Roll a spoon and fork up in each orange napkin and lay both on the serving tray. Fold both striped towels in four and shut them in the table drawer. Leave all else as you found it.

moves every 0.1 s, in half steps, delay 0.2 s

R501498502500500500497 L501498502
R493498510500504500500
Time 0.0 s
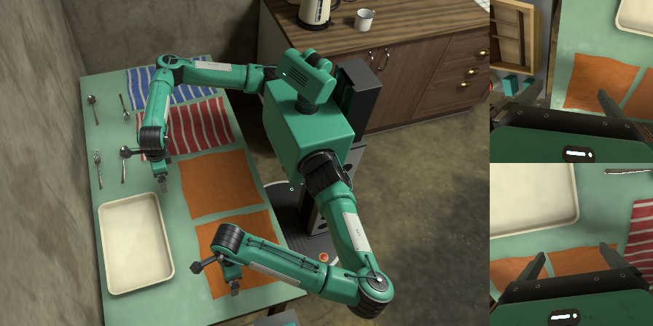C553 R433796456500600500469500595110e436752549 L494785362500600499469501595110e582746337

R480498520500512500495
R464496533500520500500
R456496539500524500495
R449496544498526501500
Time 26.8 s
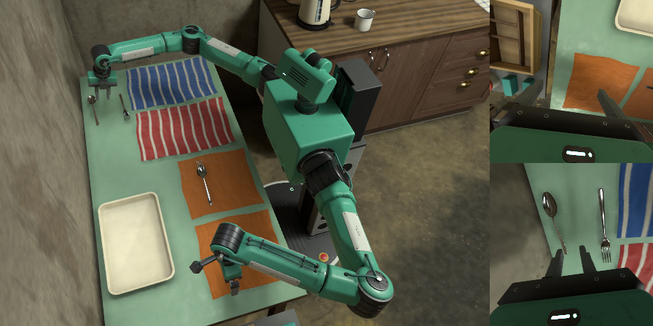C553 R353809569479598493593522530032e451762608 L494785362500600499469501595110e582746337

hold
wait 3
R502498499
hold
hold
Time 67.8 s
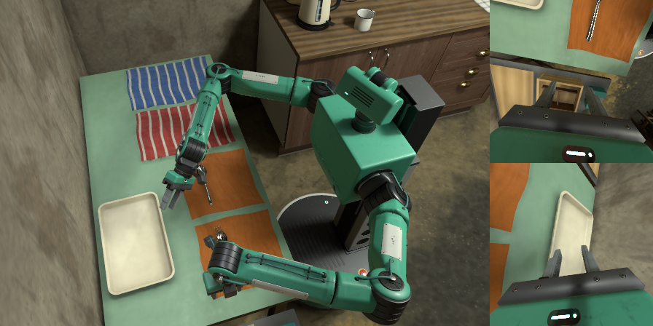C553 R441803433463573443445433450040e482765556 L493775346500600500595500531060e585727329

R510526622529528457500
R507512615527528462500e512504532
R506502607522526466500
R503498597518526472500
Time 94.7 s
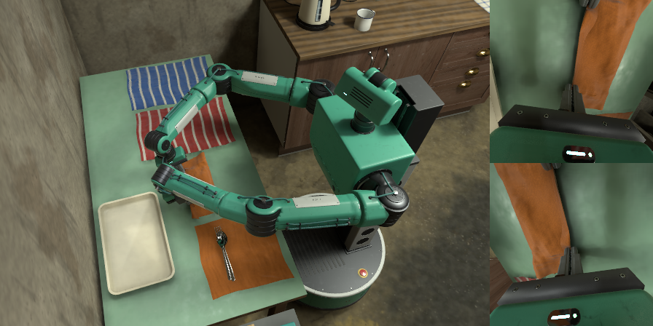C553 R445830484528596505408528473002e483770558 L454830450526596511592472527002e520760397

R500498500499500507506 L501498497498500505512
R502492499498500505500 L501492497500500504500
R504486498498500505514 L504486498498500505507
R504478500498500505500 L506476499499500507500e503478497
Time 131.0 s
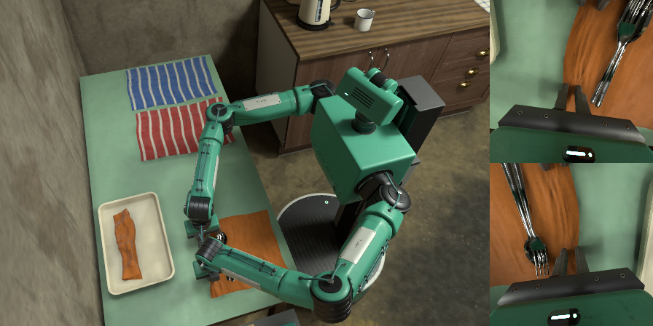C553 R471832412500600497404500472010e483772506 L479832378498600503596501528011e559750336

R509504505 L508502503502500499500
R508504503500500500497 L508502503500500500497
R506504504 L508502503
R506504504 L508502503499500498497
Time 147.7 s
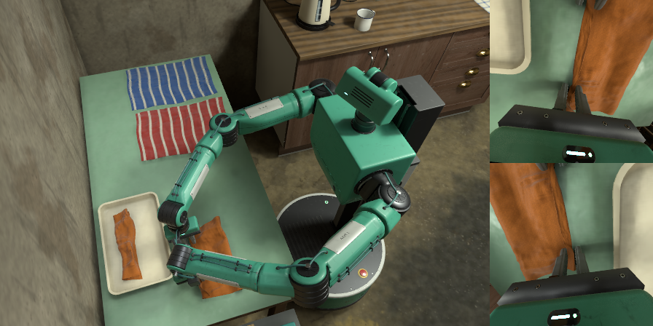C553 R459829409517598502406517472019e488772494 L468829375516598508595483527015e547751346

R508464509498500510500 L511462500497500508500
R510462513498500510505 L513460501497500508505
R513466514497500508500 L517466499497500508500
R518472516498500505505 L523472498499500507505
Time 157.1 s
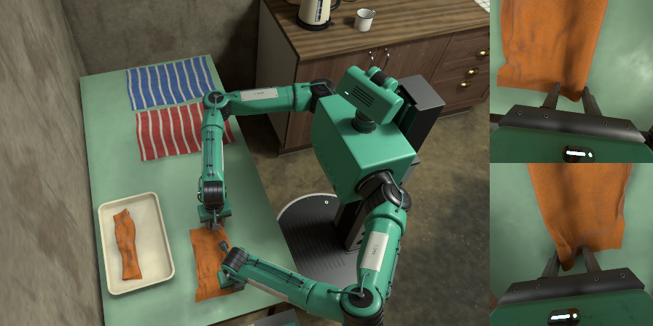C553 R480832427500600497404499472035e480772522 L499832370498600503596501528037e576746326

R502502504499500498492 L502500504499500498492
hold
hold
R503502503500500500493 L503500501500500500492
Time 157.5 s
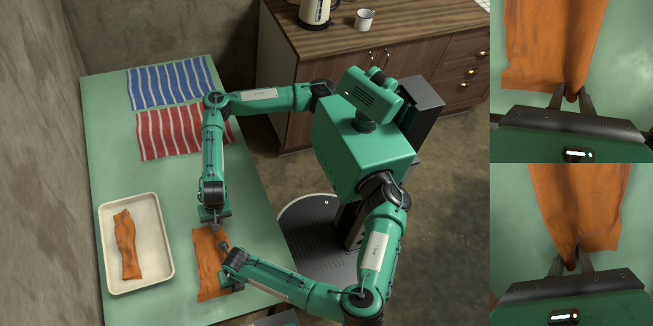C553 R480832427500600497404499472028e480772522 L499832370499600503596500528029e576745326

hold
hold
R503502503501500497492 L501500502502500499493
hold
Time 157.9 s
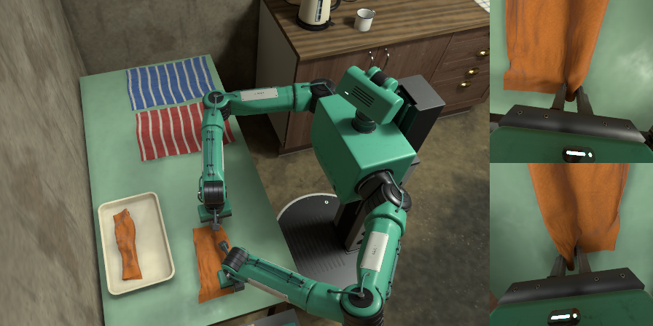C553 R481832427500600496404499472021e480772522 L499832370498600503596501528021e576746326

hold
R503502503500498500496 L501500502499500498495
hold
R502502504500500500500
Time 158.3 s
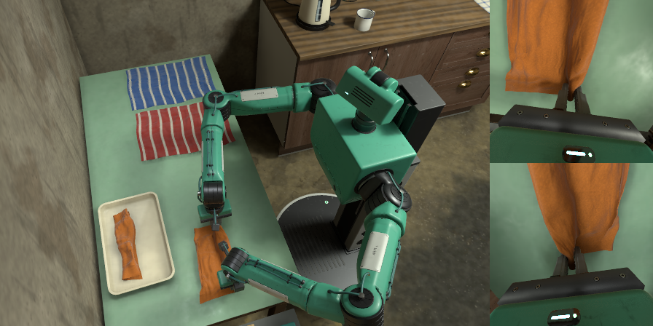C553 R481832427501600497404500472009e480772522 L499832370499600504596500528009e576746326

R502502504500500500497 L503500501500500500497
R503502503500500500497 L503500501500500500497
hold
hold
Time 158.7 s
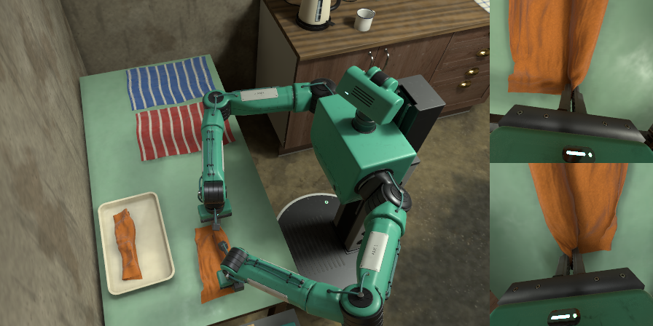C553 R481832427500600496404499472007e480772522 L499832370499600504596500528004e576746326

R503502503502500499497 L501500502500500500497
hold
hold
R502502504499500498500
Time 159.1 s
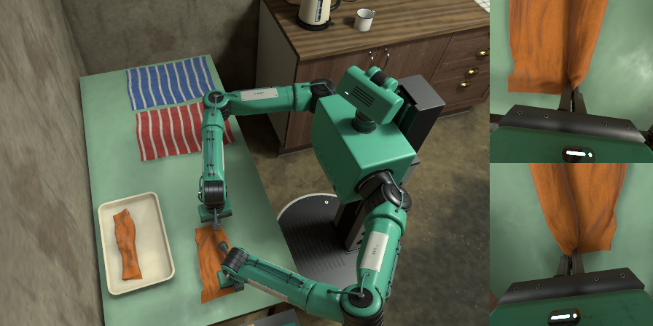C553 R481832427500600497404499472005e480772522 L499832370499600504596500528004e576746326

R502502504499500498497
hold
R503502501
hold
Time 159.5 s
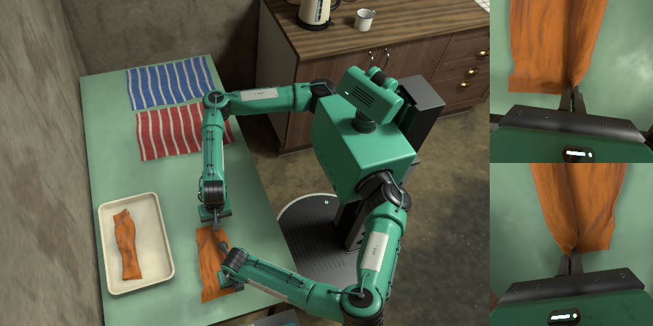C553 R481832427501600497404500472002e480772522 L499832370499600504596500528004e576746326

R503498503 L503498503
R503490503 L503488503498500501500
R503478503499500503500e499482498 L503476501
R503468503 L503468503499500503500
R502464504499500503500 L503466503
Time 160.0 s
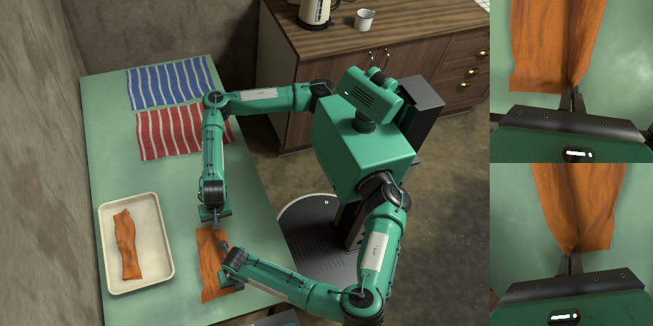C553 R481830427500600497404499472002e480770522 L499831370499600503596500528004e577745326

R502466504499500503500 L503464503499500503500e506484499
R502468504 L502466504499500503500e503480503
R503468503499500503500 L503468503499500503500
R503470503499500503500 L503470503499500503500
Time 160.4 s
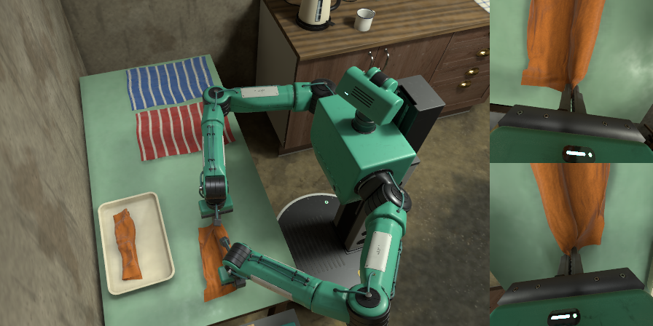C553 R481824427498600496404497472002e480766523 L499824371497600503596502528004e579742326

R502468504500500504500 L501468502498500505500
R502466504498500505500 L501466502498500505500
R501460502497500508500 L501460502498500505500
R501458502497500508500 L503458501497500508500
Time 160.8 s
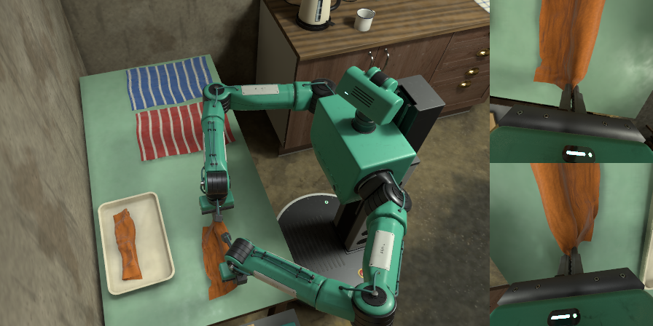C553 R482817428495600495404494472002e480762523 L499818371494600502596506528004e582740326

R501458502499500507500 L501458502498500510500
R502458504499500507500 L502458504497500508500
R502462504499500507500 L502462504498500505500e508482503
R501468502498500505500 L501466502498500505500
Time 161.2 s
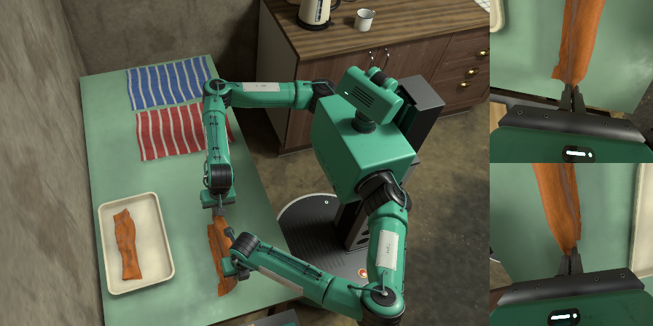C553 R482809428490599494405489472002e481758524 L499809371488599500595511528004e585738325

R501480502
hold
hold
L501498502
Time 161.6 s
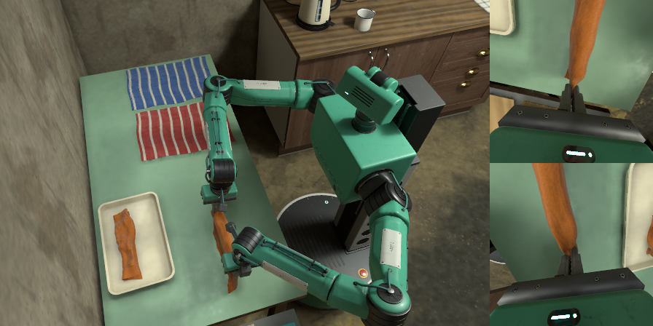C553 R482805428488599493405486472002e481755524 L499805371486599500595514528004e587735325

hold
hold
R502500504
hold
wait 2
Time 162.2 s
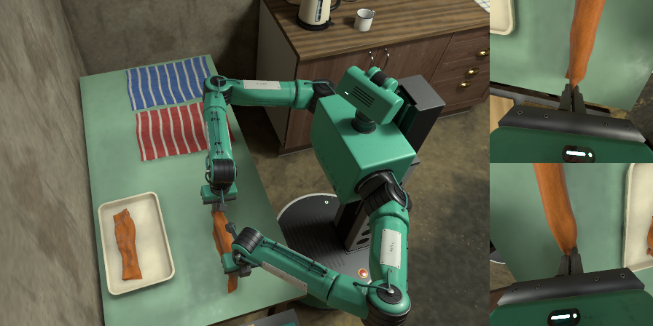C553 R482805428488599493405487472002e481756524 L499805371486599500595514528004e587735325

R501496506 L502496505
R497496523 L498496521
R494494540 L494494540
R491494554e498496551 L491494554
R489494559499498498500 L489492559499500498500
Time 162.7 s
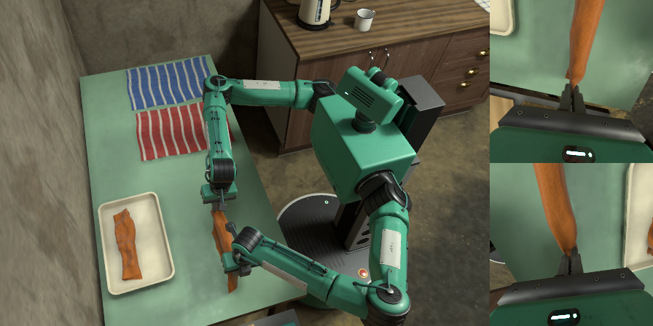C553 R481805430488599493405486472002e481756528 L499805373486599500595514528004e584735326

R489492559 L489492559
R488492562501500497500 L488492562501498497500e454482529
R487492565 L489492564e454480534
R487492565502498499500 L487492565e454484534
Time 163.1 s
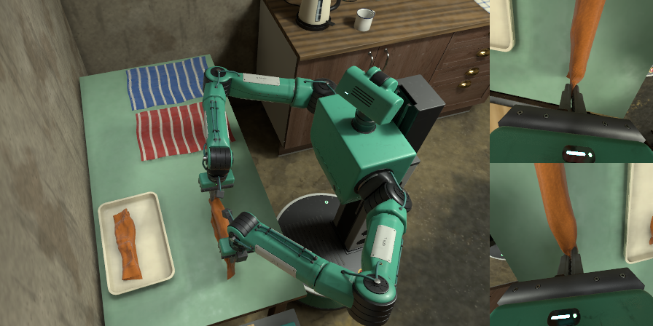C553 R479804442489599493405487471002e481755540 L496804385487599499595513528004e576731331

R490494561502498499500 L487494560500500500500e455490533
R489494555501500497500 L488494553e459492531
R487498545501500497500 L489498544501498497500e464496527
R484500533 L485500535e467500523
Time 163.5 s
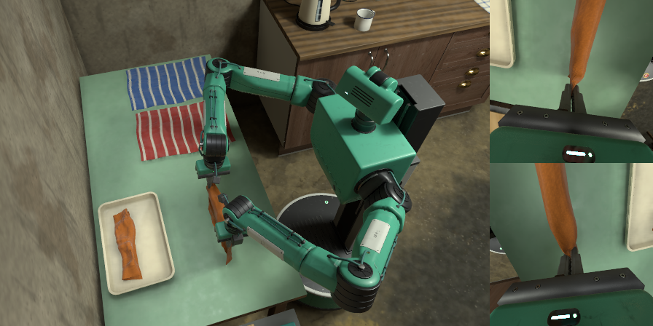C553 R476803455490599493405488471002e482756552 L493803398488599500595512529004e567728338

R481506521 L481506521e469504520
R477510512501500497500 L478510510502500499500e474508516
R475514502 L474514501501500497500
R472518495501500497500 L472518495501500497500
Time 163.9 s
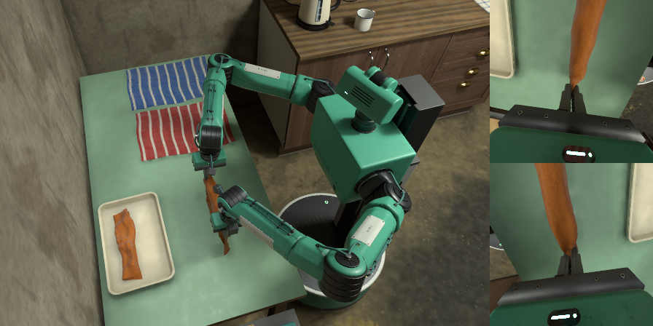C553 R472804461491599494405490471002e483757557 L489804404489599500595510530004e561728342

R470520491501500497500 L471520493501500497500
R470520491501500497500 L472520491
R473522492 L472522491499500498500
R474524492502500499500 L472524491
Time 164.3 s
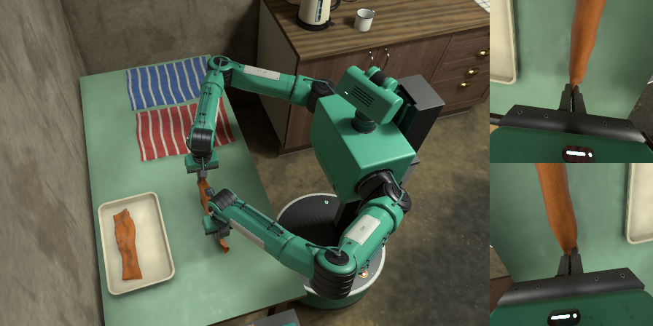C553 R465808460494600495405493470002e482760554 L483808403492600501595507530004e556732344

R472526491501500497500 L472526491501500497500
R469526490 L471526489e477520512
R470528491499500498500 L471528489e475522513
R473528492 L470528491500500500500e475524513
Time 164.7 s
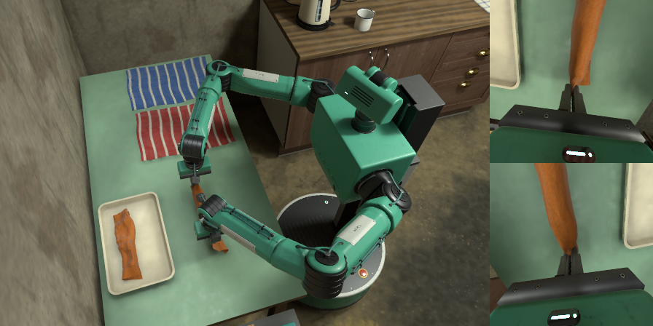C553 R459814458496600495405495470002e481763551 L477813401494600502595505530004e552736346

R474526492502500499500 L473526492501500497500e476522515
R474524492 L474524492
R477522493501500497500 L477522493
R480520494 L480522494500500500500
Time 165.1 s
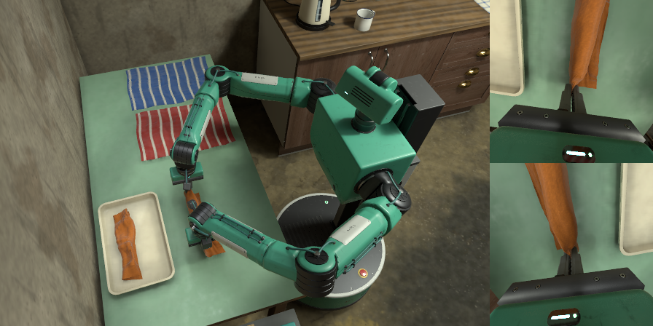C553 R453820456497600496405496470002e481766547 L470819399496600502595504530004e548740349

R481518495499500498500 L480520494501500497500
R480518494 L480520494
R480520494501500497500e497506477 L480520494
R480520494 L480520494499500498500
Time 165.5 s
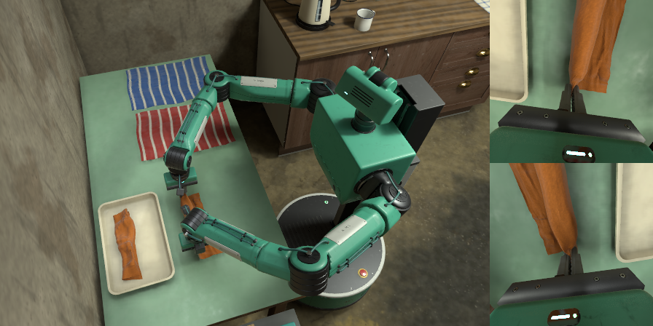C553 R448824454499600496405498470002e480769544 L465825397497600503595502530004e544744351

R481516495501500497500 L482518493
R485518496 L482514495
R490510498 L490510498502500499500
hold
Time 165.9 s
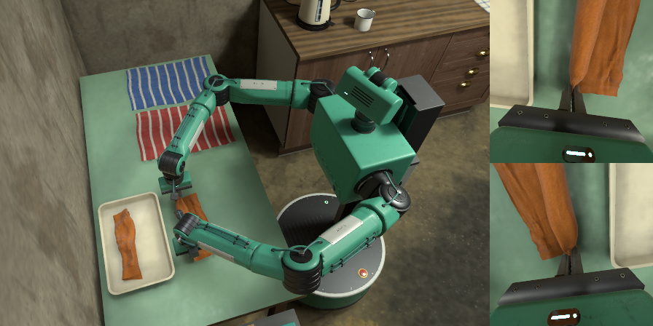C553 R443829453501600497405500470002e480770540 L461829395498600503596501530004e541748353

hold
hold
R503498501
hold
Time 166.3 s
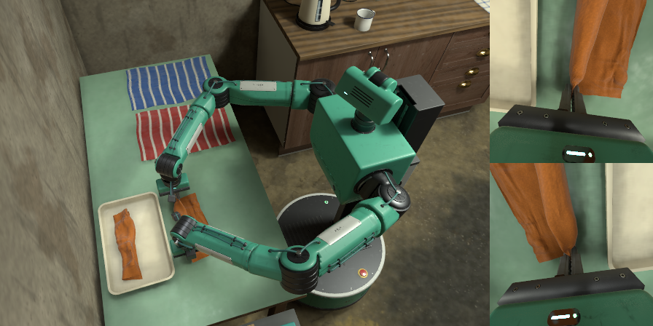C553 R442830452501600497405500470002e480770540 L460830395499600504596500529004e541749353

R502498499 L502498499
R501498497 L501496497
hold
L502498499
hold
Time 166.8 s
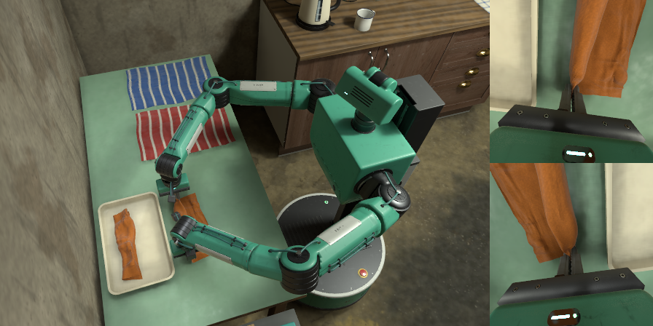C553 R442830452501600497405500470002e480770539 L460830395499600504596500529004e541749353

hold
R505496502496500511500 L505496502496500511500
R505496502494500520500 L507496501494498520500e513478490
R506494504491500528500 L509494500491498528500
R508492503490500533500 L509494500489500533500
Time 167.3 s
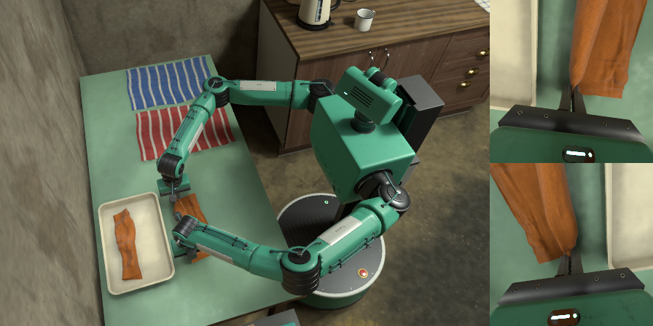C553 R443830452494600495405493470002e480770542 L460830395492600501595507530004e543747352

R506494504489500535500 L507496501487500536500
R505492502489500535500 L508494503489500535500
R507492501490500531500 L508494503491500530500
R507492501492498527500 L510494502492500526500
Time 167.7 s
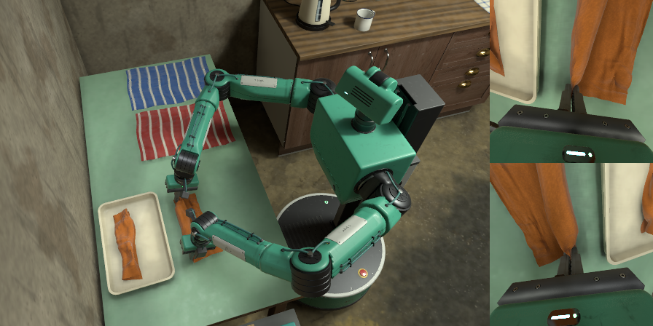C553 R444829453470595487410468472002e481769550 L461829395468594493590533528004e548741348

R508496503493500523500 L510496502493500523500
R511498504492500521500e503500516 L510496502494500520500e508508488
R511498504493500523500 L512496501493500523500e509526481
R511494504492500527500 L514498502491498528500
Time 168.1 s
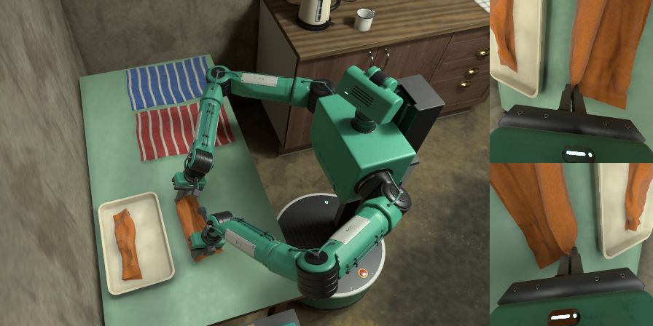C553 R445828453454587482417451474002e482769555 L463828396452587489583549526004e551739346

R512496503493500529500 L514500502491498530500
R512494503491500530500 L512496503491500528500
R512494503492500526500 L512496503492500526500
R511498504492500521500 L512496503494500520500
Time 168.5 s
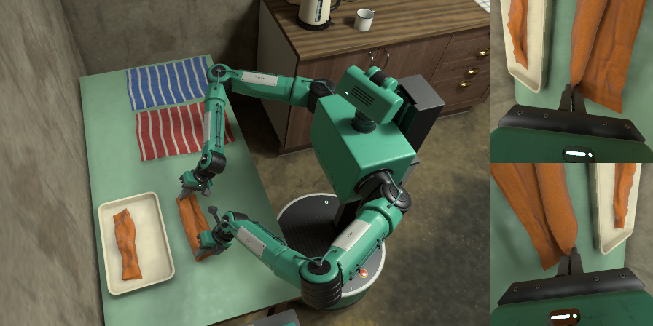C553 R447828454440577478427436477002e482770557 L465828397438577484573564523003e553743343

R511500504494500516500 L512498503494500516500
R511500504498500514500 L512500503495500513500
R511500504498500514500 L512502503495500513500
R512502503496500515500 L512502503496500515500
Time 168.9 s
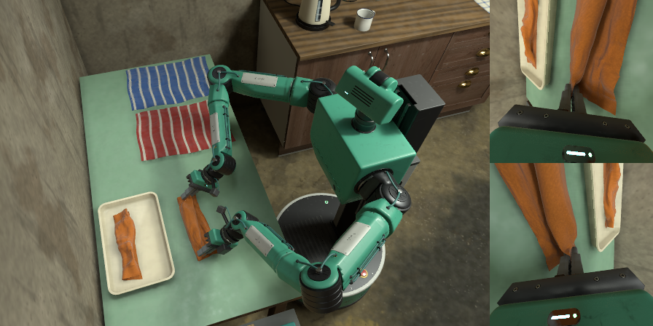C553 R449828454429566474437425481002e483774560 L468828398427566481563575520003e554748340

R513502505495500513500 L514502502495500513500
R511502504496500511500 L512502503497500512500
R508500503499500507500
L504498500
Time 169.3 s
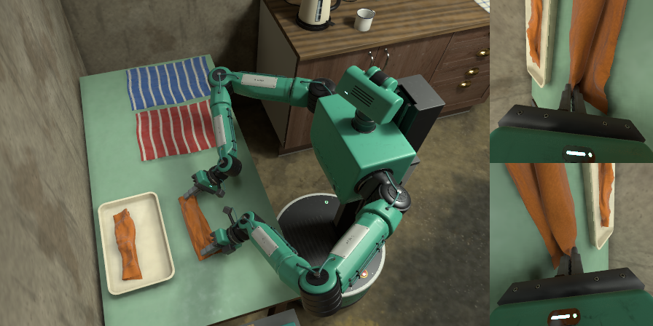C553 R451828455423558472444419483002e484777561 L470829398421558479556581517003e554751339

hold
L503498501
hold
hold
hold
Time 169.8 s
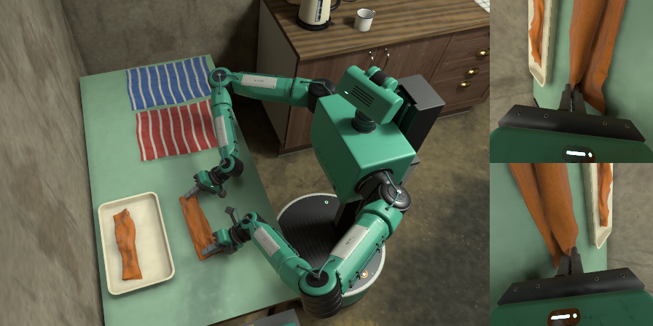C553 R452829455423557472446418483002e484778561 L470829398421557479555582517003e554752339

hold
hold
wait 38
R504498500 L507498501
R508498503 L512498503
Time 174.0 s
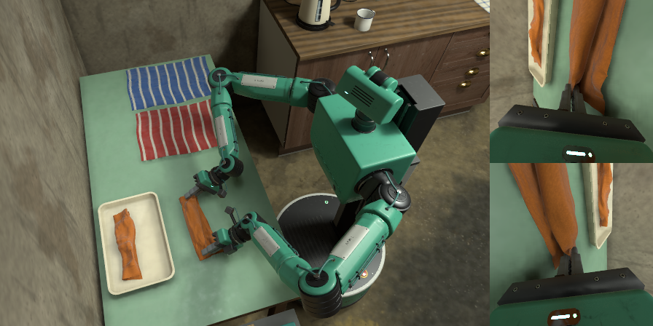C553 R452829455423557472445418483002e484778561 L470829398421558479555582517003e554752339

R510498502 L515498504
R508496503500500500510 L513496505498500501510e497496503
R508496503500500500506 L511496504500500500505e496492506
R506494504499500498504 L508494503499500498507e499494503
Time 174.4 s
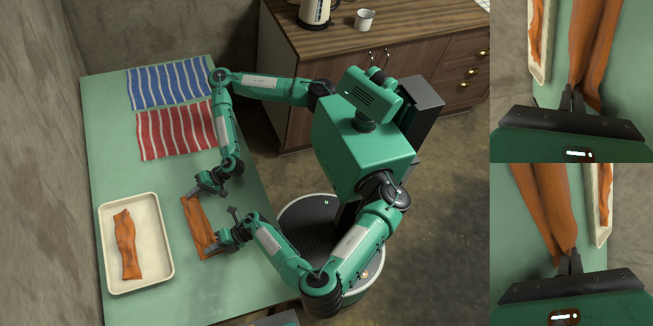C553 R453829455423557472445418483008e484778561 L473829399421557479555582517006e554752339

R508492503501500497500e499490498 L508492503501500497500e502496499
R508490503501500497509e499490498 L510490502501500497507
R512486503502500495500e499488498 L512486503502500495500
R518484505502502490503e499488503 L516482506503500492504
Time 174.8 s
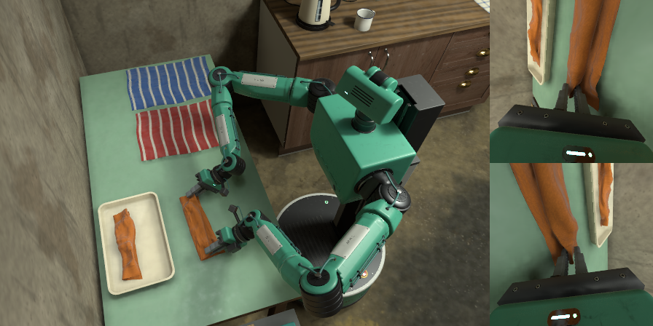C553 R454827456424558473444419482016e484776561 L474828400422559479556581517015e554750339

R523478507503502488500e499480503 L520480506503502488500
R524478509505502487503 L522478506502502486500
R521478508505502487500 L519480505503502488500
R518482505503502488504 L515482504505502487506
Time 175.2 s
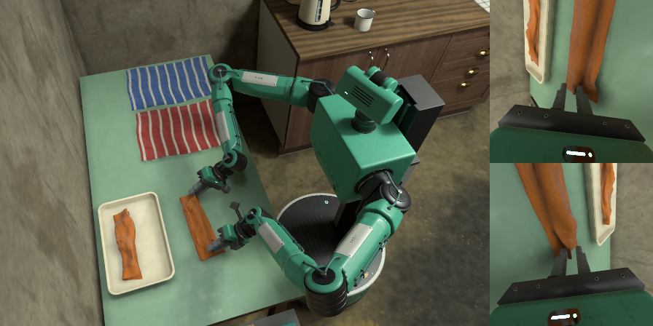C553 R458824458428565475438424481022e484772562 L478824401427565481563576519019e557745338

R510486502504502485500 L508486503506502484500
R503490501505500481506 L503488503505500482505
R497494499507500475500 L498494501507500475500
R493496499509500472506 L496494500507500471506
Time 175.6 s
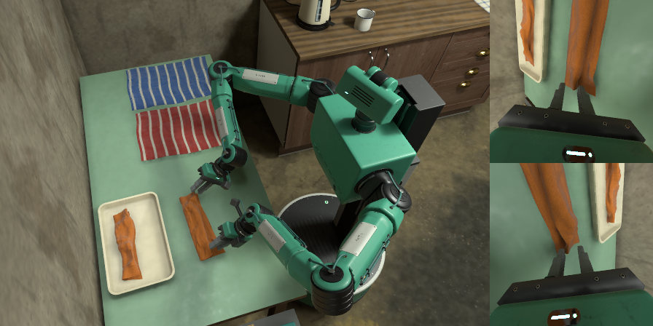C553 R460821458436574478429432479032e484769562 L480821401434574485571568521030e559741338

R492496497510500467500 L493494499510500467500e494472516
R492494497509500466508 L493494499511500467507
R494494496510500463500 L491492500511500465500
R494492496512500462506 L492490501510500463506
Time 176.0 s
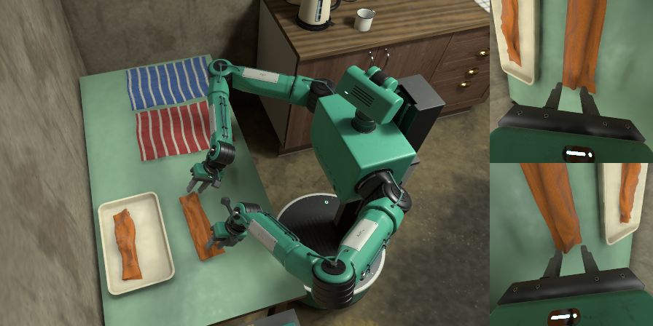C553 R458820458454587483416451475046e483766560 L478821401453587490584548525043e558735341

R492492497512500462500 L494490501512500462500
R494492496511500465506e492492466 L496492500511500465505e487510506
R495494498510500467500 L496492500510500467500e475514518
R497492497509500470504 L496490500509500470503e470514522
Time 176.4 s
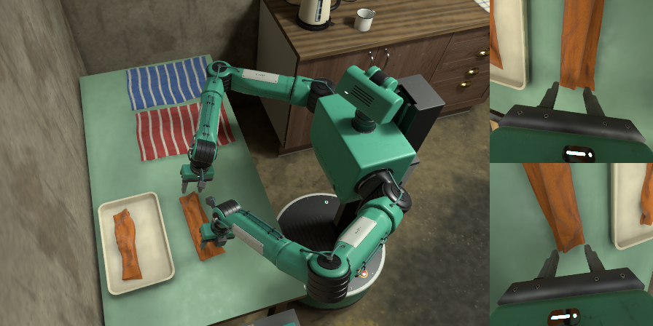C553 R457819457480597491407478472058e482765554 L476819400477597497593523527054e555736343

R495492498507500475500 L495490502508500473500
R497492497506500480500 L496492502508500479500
R500494500503500488500 L500496500505500487500
hold
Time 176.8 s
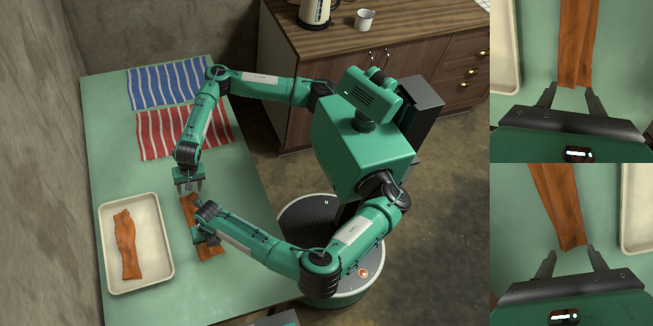C553 R455818456499600496404498471062e481764548 L475818400497600503596502528057e550739347

hold
hold
R497510499 L499510498
R497524497500500500504 L497524497
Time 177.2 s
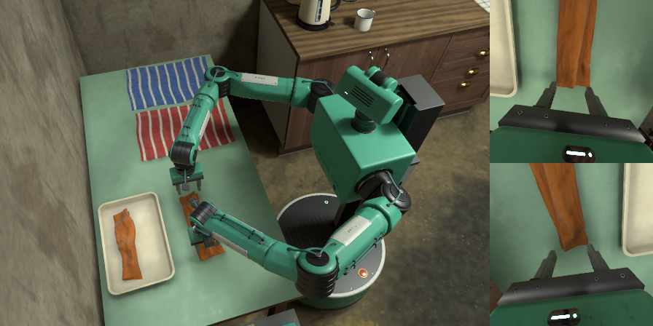C553 R455817456501600496404500471062e481765548 L475817400499600504596500528057e550739347

R495536498 L495536498
R495540498 L495538498498498501500
R495540498500498500500 L496540495e486516508
R497540497500498500504 L496540495500498500500
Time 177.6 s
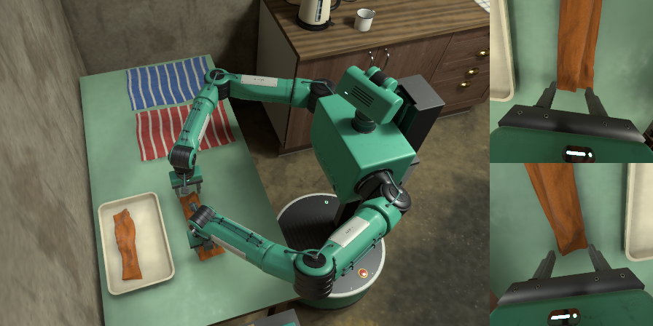C553 R454824455501600496404500471066e480768547 L474824400499600504596500529057e548743347

R497534497 L497534497
R497528497 L497528499
R498516501 L500516500
R501504502 L500504500
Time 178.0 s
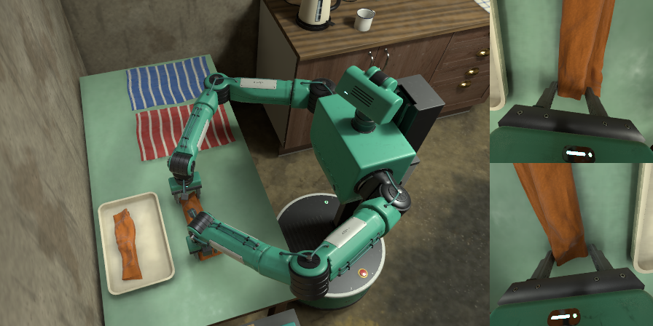C553 R453832454501600496404500471070e480772545 L472832399499600504596500530057e546746348

R503502501501498502500 L500500500498500501497
L500500500500500500496
L502500499501500502508
L502500499501500502503
